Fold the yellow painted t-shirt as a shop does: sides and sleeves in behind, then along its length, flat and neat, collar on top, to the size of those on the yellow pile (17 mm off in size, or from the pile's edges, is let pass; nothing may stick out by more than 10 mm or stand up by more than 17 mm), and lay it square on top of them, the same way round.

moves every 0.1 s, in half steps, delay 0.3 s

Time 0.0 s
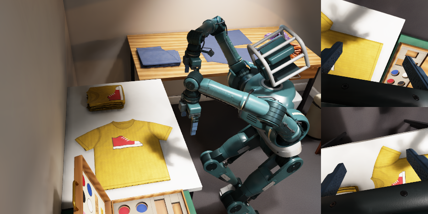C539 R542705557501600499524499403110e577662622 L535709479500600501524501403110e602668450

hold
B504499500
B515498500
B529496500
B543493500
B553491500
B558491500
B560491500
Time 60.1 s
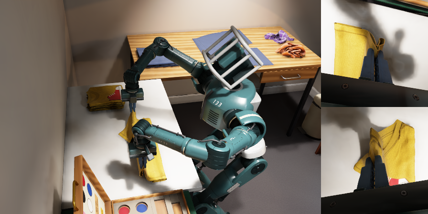C539 R472753551500600501598500520004e504691619 L489751457501600500402501481004e554694422

R531476507e515484513 L529476507
R529478507500500496500 L529478507500500496500
R530480505 L530478505500500496500
R530482505500500496500 L528482505502500496500
R529484507500500496500 L528484505502500496500
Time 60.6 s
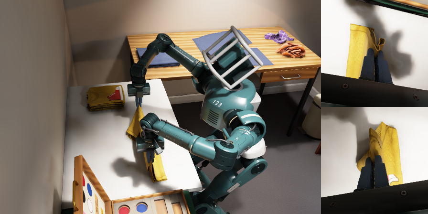C539 R480746553502600501598498519004e508688622 L497744459502600500402502481004e559691419

R526486506500500496500 L526486504500500496500e514488497
R524488506502498496500 L526488506500500496500
R524490504 L524490504500500496500
R524492504500500496500 L522492504500500496500
R520494504 L518492504500500496500
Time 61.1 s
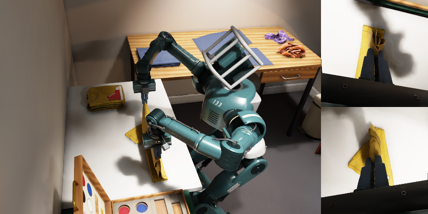C539 R487742554505600502598495520004e510686624 L504739460505600501402505481004e563689418

R514496503500500498500 L516494504
R508498501
R504498500500500498500
L500500500
hold
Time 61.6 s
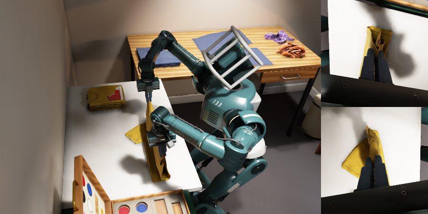C539 R492740555507600502598493520004e511686626 L509738461507600501402507481004e565689417

hold
hold
hold
hold
hold
hold
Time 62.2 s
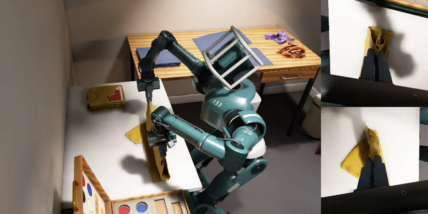C539 R492740555507600502598493520004e511686626 L509738461507600501402507481004e565689417

hold
R504496500 L504496500500500498500
R508494503500500498500 L510494503500500496500
R512498503500500496500e506494503 L514496503500500496500
R514504503500500496500 L514502503500500496500
R510508501500500496500 L510508501500500496500
R504510500 L504510500
R496510500 L494510497
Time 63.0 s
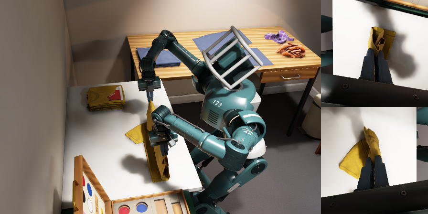C539 R494740556509600502598491520004e512685626 L511737462510600502402510481004e565689417

R488508499 L488508497
R482506496 L484506496
R480506496 L480506496
R478506496500500498500 L478508496500500498500
R478508496502500496500 L478510496500500496500
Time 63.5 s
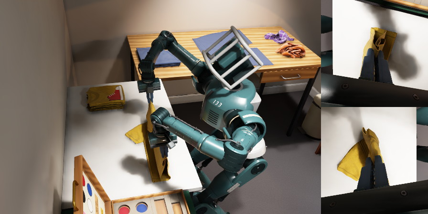C539 R493742555510599502597489520004e511687626 L510740461511599502403511481004e564690417

R480510496 L480510496500500496500
R482510496500500498500 L484510496500500496500e487498509
R484510498500500496500 L484510496500500496500
R484512498500500496500 L484510496502500496500
R482514496500500496500 L484514496502500496500
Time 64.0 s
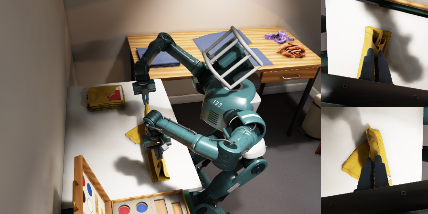C539 R487744554513599503597487519004e508688623 L504742460514599502403514481004e559691419

R482514496501500494500 L484516496501500494500
R484516496503500494500 L484516496501500494500
R484518498503500494500 L484518496501500494500
R482520498503500494500 L484520496501500494500
R480520496501500494500e490506483 L482520496501500494500
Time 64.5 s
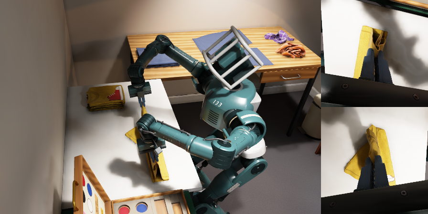C539 R483748553517598503597482519004e505691620 L500746459518598504404518481004e555692421

R482522496501500494500 L482520496501500494500
R482520496501500494500 L482520496501500494500
R482520496503500492500 L480522496501500492500
R480522496503500492500 L480522496503500492500
R480522496501500492500 L482522496503500492500
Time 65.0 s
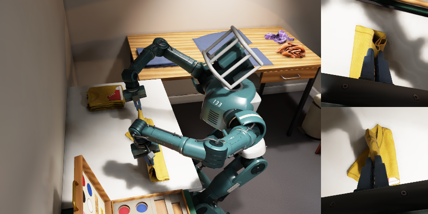C539 R478753552523597504595477519004e502693615 L495751459523597504405524481004e549696424

R480522496501500492500 L482520496501500492500
R482522498503500492500 L482522496501500492500
R482522498503500492500 L482522496501500492500
R480522496501500492500 L482522496501500492500e476512524
R480520496501500492500 L480520496501500492500
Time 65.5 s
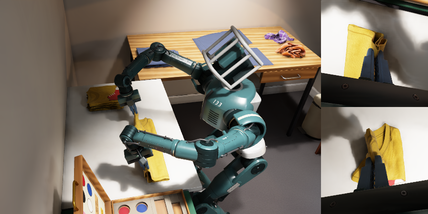C539 R473759552530595506593469518004e499698610 L490757458531595506407531481004e543700429

R482520496503500494500 L480520496501500494500
R480520496503500494500 L482520496501500494500
R480520496501500494500 L482520496501500494500
R480520496501500494500 L480518498503500494500
R480518498502500496500 L480518498501500494500
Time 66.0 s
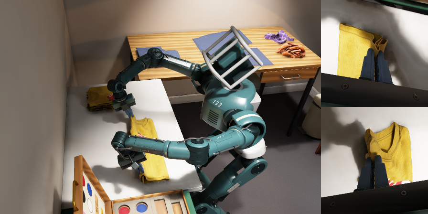C539 R468765550537593508591463518004e496703603 L485762456537593507409538481004e537704435

R482516498502500496500e495510473 L482516496501500494500
R482516498500500496500e495510473 L482516496
R484516496500500496500 L484514496500502496500
R484516496500500496500 L482514496500502496500
R484512496500500496500 L484512496500500496500
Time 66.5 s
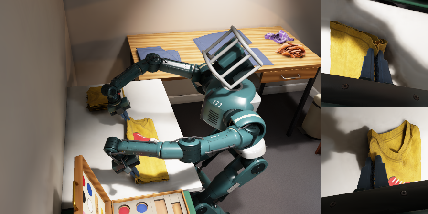C539 R463769550541591508589458517004e494707596 L480767456541591508411542482004e531710443

R484510496 L484510496
R484510496 L486510497500500498500
R486510499502500498500 L486508499
R488508499 L486508499500500498500
R488506499 L488506499
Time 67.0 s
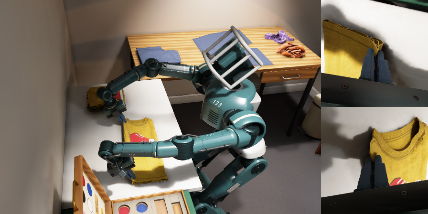C539 R459773549543590508588456517004e493711590 L475770454544589509412545482004e526716452

R490506499 Le484530559
R494504499 L498502500e492518537
L500500500e496512526
R500500500
hold
